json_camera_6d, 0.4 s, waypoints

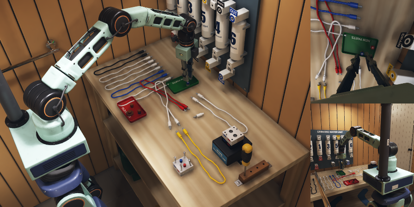R 151 -131 1705, 9 71 70, 57 -61 55, 22. Base. Camera 2037, -9 -71 -70
{"arm": {"position": [0.151, -0.131, 1.705], "rotation": [-0.816, -0.352, 0.459, 0.572, -0.613, 0.545], "gripper": 0.022}, "base": [0.000, 0.000, 0.000]}

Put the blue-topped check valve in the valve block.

{"arm": {"position": [0.151, -0.130, 1.706], "rotation": [-0.986, 0.161, -0.047, -0.146, -0.690, 0.709], "gripper": 0.022}, "base": [0.000, 0.000, 0.000]}
